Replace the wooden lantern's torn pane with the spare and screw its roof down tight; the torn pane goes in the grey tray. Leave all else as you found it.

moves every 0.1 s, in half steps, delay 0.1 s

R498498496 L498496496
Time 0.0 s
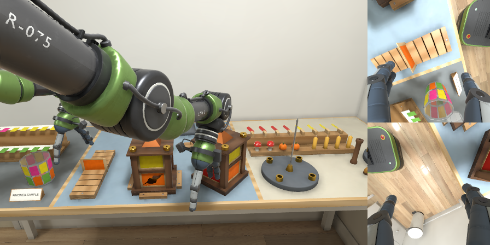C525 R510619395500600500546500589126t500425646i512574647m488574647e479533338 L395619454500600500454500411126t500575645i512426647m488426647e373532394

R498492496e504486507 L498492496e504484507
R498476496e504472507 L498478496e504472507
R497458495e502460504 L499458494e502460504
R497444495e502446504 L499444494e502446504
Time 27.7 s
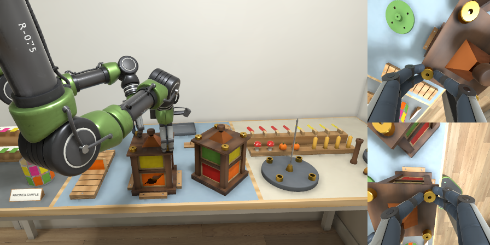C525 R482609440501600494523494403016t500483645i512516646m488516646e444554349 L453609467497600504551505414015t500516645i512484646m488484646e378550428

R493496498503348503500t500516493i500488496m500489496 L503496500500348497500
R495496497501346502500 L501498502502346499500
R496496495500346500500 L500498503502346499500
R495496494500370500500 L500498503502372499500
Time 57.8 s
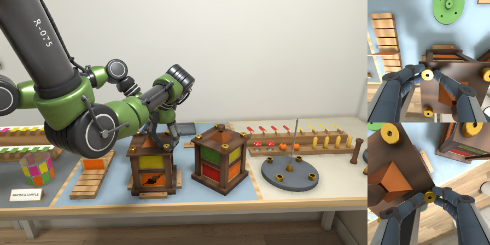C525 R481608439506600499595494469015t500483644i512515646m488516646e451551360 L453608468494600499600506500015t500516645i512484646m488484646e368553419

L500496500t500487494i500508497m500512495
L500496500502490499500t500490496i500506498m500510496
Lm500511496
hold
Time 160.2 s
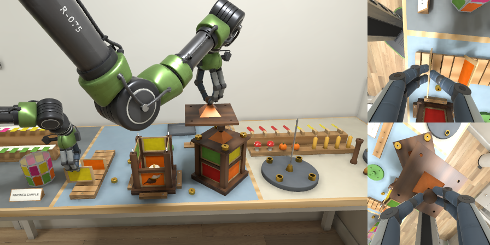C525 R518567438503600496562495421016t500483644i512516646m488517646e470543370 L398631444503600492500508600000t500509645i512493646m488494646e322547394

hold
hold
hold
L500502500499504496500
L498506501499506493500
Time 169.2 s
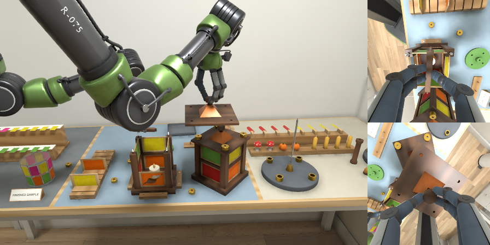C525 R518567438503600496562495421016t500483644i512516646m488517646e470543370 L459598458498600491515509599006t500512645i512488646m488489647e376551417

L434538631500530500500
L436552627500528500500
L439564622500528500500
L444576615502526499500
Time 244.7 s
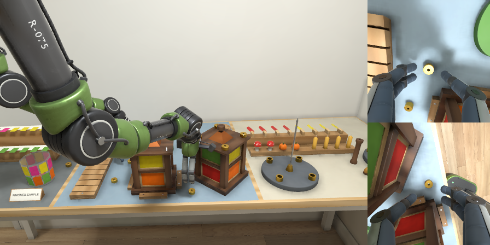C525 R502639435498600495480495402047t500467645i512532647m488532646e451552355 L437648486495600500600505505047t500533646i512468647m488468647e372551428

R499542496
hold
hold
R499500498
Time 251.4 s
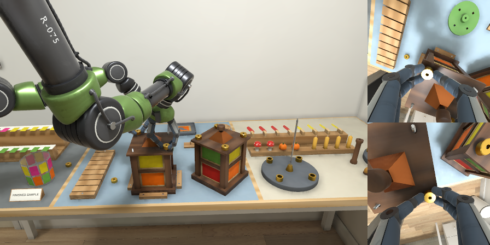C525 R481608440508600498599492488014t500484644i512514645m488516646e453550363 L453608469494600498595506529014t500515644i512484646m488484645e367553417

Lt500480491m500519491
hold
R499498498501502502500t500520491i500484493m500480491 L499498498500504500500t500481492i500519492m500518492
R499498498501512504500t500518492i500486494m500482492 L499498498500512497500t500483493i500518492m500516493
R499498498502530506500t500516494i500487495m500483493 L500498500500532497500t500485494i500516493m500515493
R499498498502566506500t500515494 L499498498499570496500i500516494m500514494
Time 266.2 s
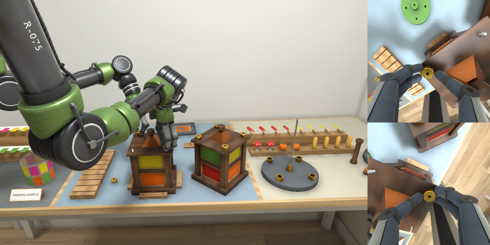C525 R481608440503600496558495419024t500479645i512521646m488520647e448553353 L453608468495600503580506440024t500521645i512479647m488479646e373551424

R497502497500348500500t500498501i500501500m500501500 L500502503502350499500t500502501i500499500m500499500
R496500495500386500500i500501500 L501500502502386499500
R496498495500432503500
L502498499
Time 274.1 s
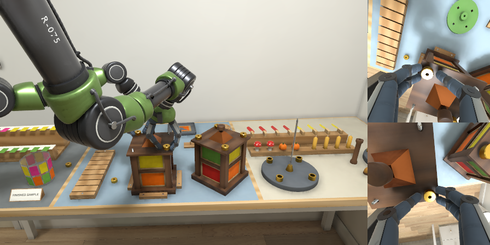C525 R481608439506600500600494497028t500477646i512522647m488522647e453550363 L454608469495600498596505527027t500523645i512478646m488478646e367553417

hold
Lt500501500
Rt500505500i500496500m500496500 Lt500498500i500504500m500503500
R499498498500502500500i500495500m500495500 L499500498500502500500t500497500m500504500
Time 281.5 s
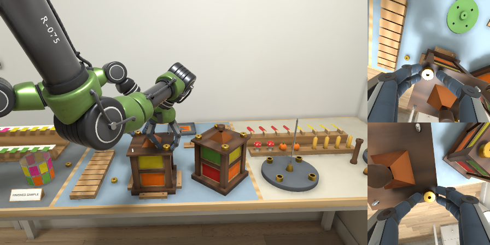C525 R481608439505600500600495496028t500477645i512522647m488522647e453550363 L453608468494600498596506526028t500523645i512478646m488478646e367553417

R499498498
hold
hold
Rt500503500i500497500m500496500 Lt500497500i500503500m500502500
R499498498500502500500t500504500i500495500m500494500 L499500498500502500500t500495500i500504500m500504500
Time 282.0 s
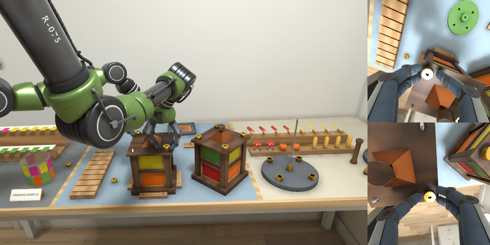C525 R481608439505600500600495499028t500477645i512522647m488522647e454550364 L453608468495600499596506528028t500523645i512478646m488478646e367553417

R499498498502504499500t500504500 L499500498499504498500t500495500i500504500
R499498498500506500500t500504500i500495500m500495500 L497500500499506498500t500495500i500504500m500504500
R497500497500512500500t500502500i500499500m500499499 L498500501500512497500i500504500m500504500
R499500498501548502500t500504499i500497499m500495498 L499500498502548499500t500499500i500499500m500504500
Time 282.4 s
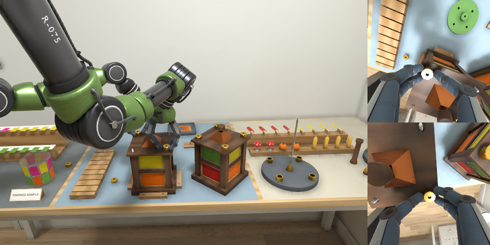C525 R481608439505600500600495497019t500481645i512517647m488518647e453550363 L454608468495600498596505527020t500518646i512481646m488481646e367553417

R497500500501592502500t500508497i500494498m500491497 L500500497502592499500t500494498i500504499m500503499
R498500501501628502500t500511495i500492497m500489496 L502498496499626498500t500487494i500509496m500507497
R497500503501644502500t500512495i500491497m500488496 L502498496499644498500t500481491i500514495m500511495
R497498503503652500500t500513494i500490496m500487495 L500498494497652497500
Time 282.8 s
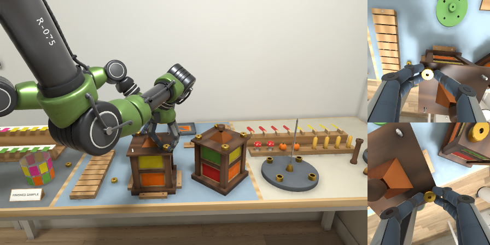C525 R481608440505600498591495460016t500483645i512515646m488516647e451551359 L453608468494600501599506489016t500517645i512483646m488483646e369553419

R500498503503654500500t500515494i500489496m500486495 L499498496497656497500t500483493m500512496
R501498502502656499500 L496498495497656497500
R503498500502650499500t500514494 L495498497499652498500
R501498502502612499500 L496496498499614498500
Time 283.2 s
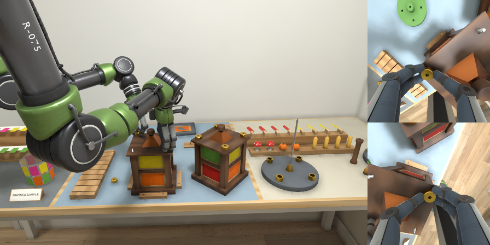C525 R482608440501600494532494405015t500483644i512515646m488516646e446553350 L453609468497600504559506420015t500515644i512483646m488484646e376550426

R501498502503566497500 L496496498498568501500
hold
Rt500512495i500491496m500487495 L499498498
Rt500514495i500490496m500486495 L499498498500504500500
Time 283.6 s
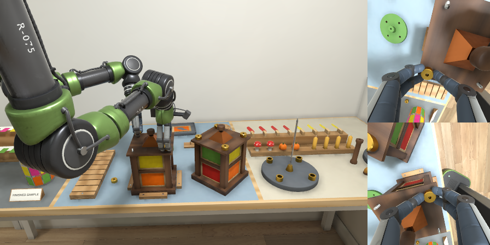C525 R482608440499600495484495401015t500484644i512515646m488516646e443554347 L453609468499600505515505401015t500515645i512483646m488484646e382548430

hold
Ri500489496
Rt500511496i500491497m500489496 Lt500487495i500510497m500510497
R500498500500498500500t500504499i500497499m500495499 L499496498500498500500t500495498i500504499m500504499
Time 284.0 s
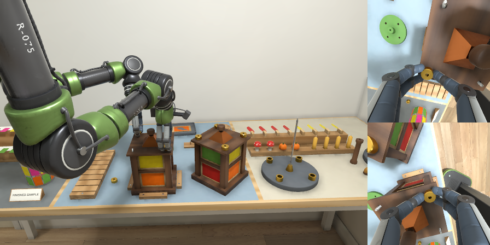C525 R482608440499600495483495402015t500484644i512515646m488516646e443554347 L453609468499600505513505401015t500515645i512483646m488484646e382548430

R500496500500490500500t500499500i500501500m500501500 L499496498500492500500t500501500i500499500m500499500
R497496500501452502500t500498500i500502500m500502500 L499494498499454498500t500502500i500498500m500498500
R497494500503408500500t500497500i500503500m500502500 L500494497499408498500t500503500i500497500m500497500
R496494501503372500500t500497500m500502500 L500494497499372498500t500503500i500497500m500497500
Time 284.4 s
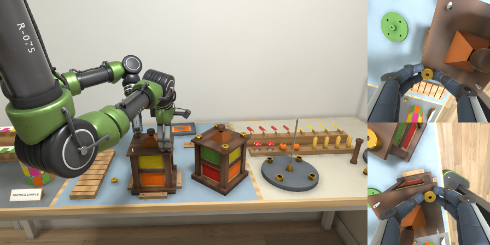C525 R482608440500600495496495400019t500481645i512518646m488519647e444554347 L453608468499600505525505403020t500518645i512481646m488481646e381548429

R496494501503354500500 L503496497499354498500i500498500
R494496500504346502500i500502500m500503500 L502496499499348498500t500503500
R494498500503344503500t500499500i500502500 L503498500499344498500i500499500m500499500
R496500498501342502500t500498500i500502500 L501500502499344498500t500502500
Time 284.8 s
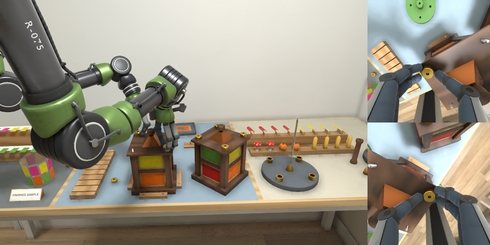C525 R481608440504600497574495433025t500479645i512520646m488521647e449552355 L453608468495600502591506458026t500522645i512479647m488479646e371552422

R497500497500348500500t500498501 L500502503502348499500m500499500
R496500495500386500500 L501500502503386497500
R496498495498432501500i500501501
Ri500501500 L502498499
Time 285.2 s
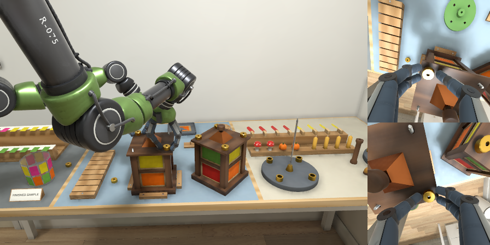C525 R481608440506600500599494490028t500477645i512521646m488522647e453550362 L453608469494600499598506521027t500523645i512478647m488478646e367553418

L499498498500490497500
hold
hold
Rt500504500i500497501m500496500 Lt500498500i500503500m500503500
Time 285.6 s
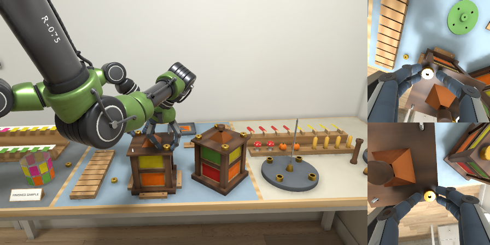C525 R481608439505600500600495499028t500477646i512522646m488522647e453550364 L453608468496600499596505528028t500523645i512478647m488478646e366553417

R499500498500502500500t500505500i500496501m500494500 L499500498498502501500t500496500i500505500m500505500
R499500498500504500500t500505500i500495500m500494500 L499500498498506501500i500505500
R497500497500506500500i500497500m500498500 Lt500496500i500505500m500505500
R497500497500512500500t500505498i500496498m500496498 L500500500500512500500t500496500i500501500m500504500
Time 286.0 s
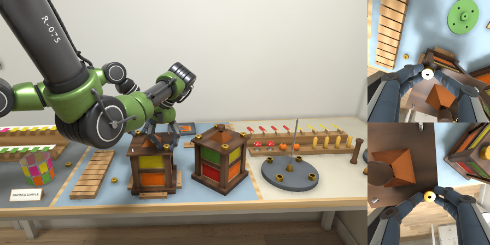C525 R481608439505600500600495497019t500481646i512518647m488518647e454550364 L453608468495600498596505527020t500519645i512482647m488482646e367553417

R497500497501548502500t500509496i500493497m500492497 L502500499502548499500t500497499i500504499m500503499
R497500500501592502500t500511495i500491496m500490496 L500500497500592497500t500491496i500508497m500507497
R498498501501628502500t500511496i500491497m500490497 L502498496500626497500t500486494i500513495m500511496
R498498501501646502500t500513495i500490497m500489496 L502498496500644497500t500485493i500514494m500512495
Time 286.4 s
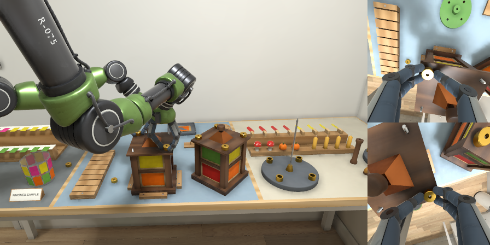C525 R481609440505600498595495469016t500483644i512516646m488516646e452550361 L453609468494600500600506498016t500517644i512483646m488484646e368553418

R498498501503652500500t500514494i500489496m500488495 L500498494499652496500i500513495
R500498503503654500500t500516493i500488496m500487495 L500498494497656497500t500485494i500514495m500512496
R501498502502656499500 L498498494499656498500m500512496
R503498500502650499500 L496498495500652500500
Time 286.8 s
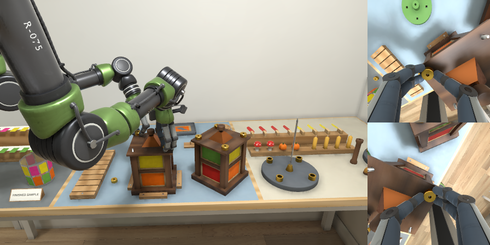C525 R481609440502600495542494410015t500484644i512516646m488516646e447553352 L453609468496600504568505427015t500516644i512484646m488485646e374551424

R503498500502614499500 L496498495500614500500
R503498500504568499500 L497496497497568500500
R500498500
L499498496498512501500
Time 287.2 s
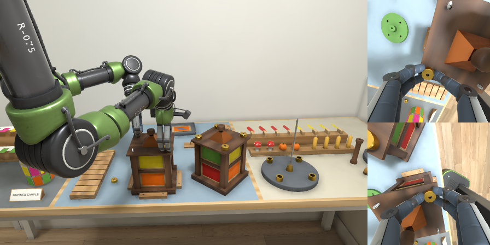C525 R482609440499600495486494401015t500484644i512516646m488516646e444554347 L453609468500600505516505401015t500517644i512484646m488485646e381548429

hold
hold
R500498500500498500500t500512495i500490496m500489496 L497496497500498500500t500488495i500511496m500510496
R500496500500488500500t500505499i500496499m500496499 L497496497499488498500t500495499i500504499m500504499
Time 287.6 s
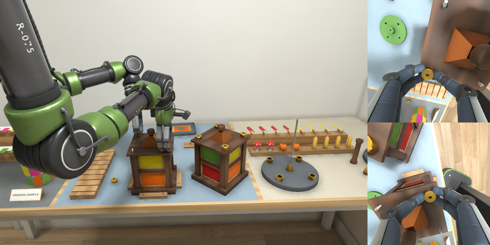C525 R482609440499600495483495402015t500484644i512516646m488516646e443554347 L453609468499600505513505401015t500516644i512484646m488484646e382548430

R500494500502448499500t500499500i500501500m500501500 L499494496499448498500t500501500i500499500m500499500
R497494500502404499500t500498500i500502500m500502500 L500494497497404500500t500502500i500498500m500498500
R497494500503370500500t500497500i500502500m500503500 L500494497497370500500t500503500i500497500m500497500
R496494501503352500500t500498500i500502500 L503494497499352498500
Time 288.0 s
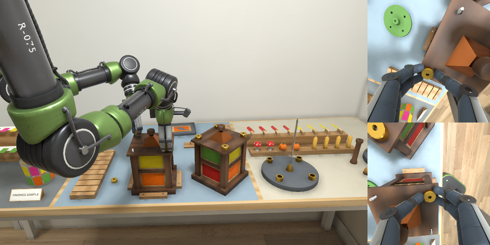C525 R482608440501600494513494401020t500481645i512518646m488518647e444554347 L453608468498600504542505410020t500519644i512482647m488482646e379549428

R494496500503344503500t500498500i500502500m500502500 L502496499499346498500t500502500
R494496500503342503500 L503498500502344499500i500498500m500498500
R496498498501342502500t500499500i500502500m500502500 L501500502502344499500t500502501i500498500m500498500
R496500495500350500500t500498500 L500502503502352499500m500498500
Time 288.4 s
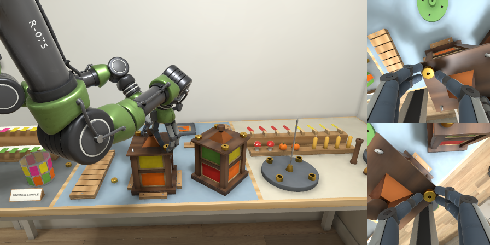C525 R481608440505600497582494443024t500479645i512520646m488520647e449552355 L453608468494600501595506470024t500521645i512479647m488480646e371552422

R496500495498390501500t500498501 L501500502502392499500t500502501
Ri500501500m500501500 L503498500500436497500m500499500
L502498499
L500498500502490499500
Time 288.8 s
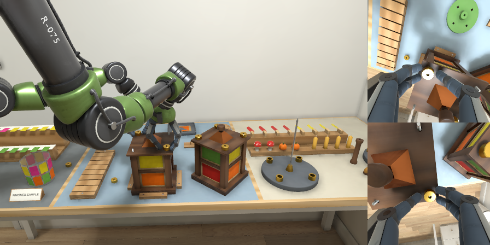C525 R481608439505600500600495496027t500477645i512522646m488522647e453550363 L454608468495600498596506526027t500523646i512478647m488478647e367553417

hold
hold
hold
Rt500505500i500496500m500496500 Lt500495500i500505500m500504500
R499500498502502499500i500495500m500495500 L497500497500502500500i500506500m500505500
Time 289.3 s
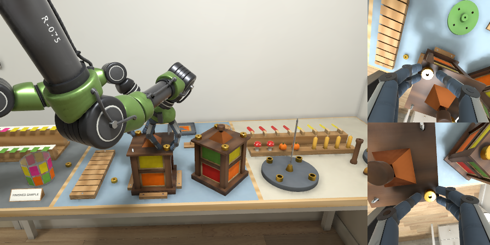C525 R481608439505600500600495498028t500477646i512522646m488522647e454550364 L454608469495600499596505529027t500523646i512478647m488478647e367553417

R499500498502504499500t500505500m500495500 L497500497500504500500t500494500m500505500
R497500497500506500500t500504500i500495500m500495500 L497500497500506500500i500504500m500505500
R497500497501514502500t500505498i500497499m500496499 L499500498500516500500t500494497i500505498m500504498
R499500498501552502500t500511495i500492497m500492497 L499500498500552500500t500487494i500510496m500509496
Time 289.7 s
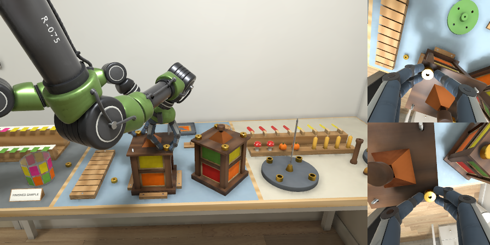C525 R481608439506600500600494497019t500482646i512518647m488518647e453550363 L453608468495600499596505527018t500518646i512483647m488482647e367553417

R497500500501596502500t500517492i500487495m500487494 L500500497499596498500t500483492i500513494m500511495
R498498501501630502500m500487494 L502498496500630497500m500511496
R498498501501646502500t500517493i500488495m500486495 L500498494499646496500t500483493i500513495m500511496
R498498501501652502500t500516493 L499496493499654496500
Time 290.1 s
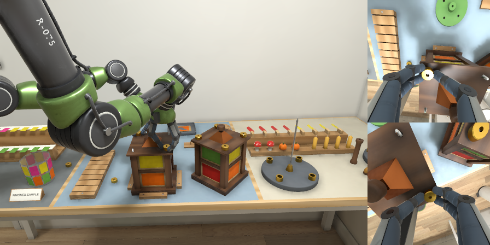C525 R481609440505600498591495458015t500484644i512516646m488517646e451551358 L454609468494600500599506488015t500517645i512485646m488484646e369553419

R500498500501654502500 L498498494497656497500
R500498500502656499500i500488496 L496498495499656498500
R503498500502648499500 L496498495498648501500
R503498500503608497500 L495498497498610501500
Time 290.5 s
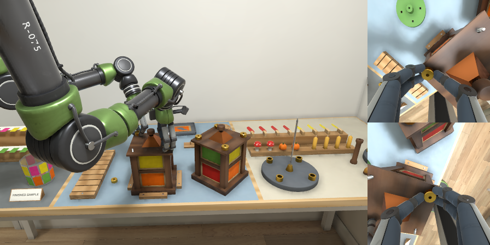C525 R481609440501600494531494405015t500484644i512516646m488516646e445553350 L453609468497600505558506419015t500517645i512485646m488484646e376550426

R501498502504564499500
L497498497
R498498501502510499500
L497498497500504500500
